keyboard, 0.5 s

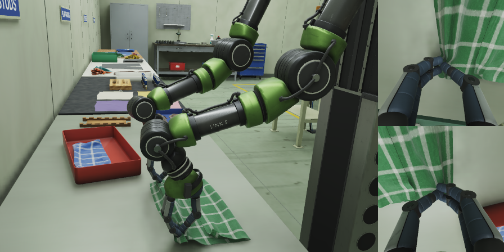R -78 463 967, -6 100 -2, -97 -6 -25, 0, tips 0 -4 143, 12 0 145, -12 -1 146. L -5 464 693, -6 100 -2, 97 6 25, 0, tips 0 7 146, 12 -5 146, -12 -5 147. Base. Camera 1316, 1 29 96, 100 -4 0

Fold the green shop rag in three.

R> d11 r17 w4 k1 j4 L> d13 r17 w3 k1 j4
